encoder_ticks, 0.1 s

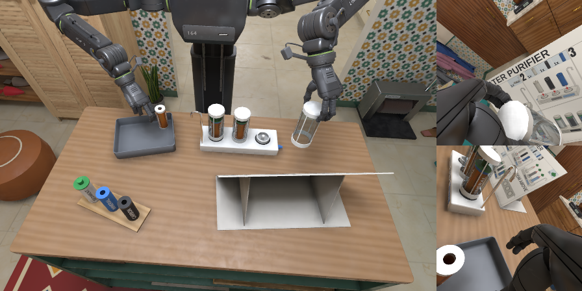R joints 98 74 -112 130 73 -42 15, 421 -197 142, -1 0 -100, 69 72 -1, 68, tips 12 -1 105, 19 79 106, 5 80 105, -8 33 54, -18 33 48. L joints 143 55 -138 111 79 -69 79, 532 315 307, 0 0 -100, -89 -46 0, 49, tips 13 -8 105, 20 -70 105, 5 -70 105, -8 -36 47, -18 -35 43. Torso joints 741. Base. Camera 1012 85 775, -59 -3 -80, -6 100 2
3164,2887,772,3528,2881,1574,2223,68,12,-1,105,19,79,106,5,80,105,-8,33,54,-18,33,48,3680,2676,474,3308,2944,1261,2941,49,13,-8,105,20,-70,105,5,-70,105,-8,-36,47,-18,-35,43,741,0,0,2048

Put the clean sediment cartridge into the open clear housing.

3178,2838,786,3397,2862,1558,2338,68,13,-1,105,19,80,106,5,80,105,-9,34,55,-18,33,48,3678,2677,473,3311,2941,1263,2944,35,15,-41,97,19,-53,103,5,-53,101,-8,-36,47,-18,-35,43,744,0,0,2048
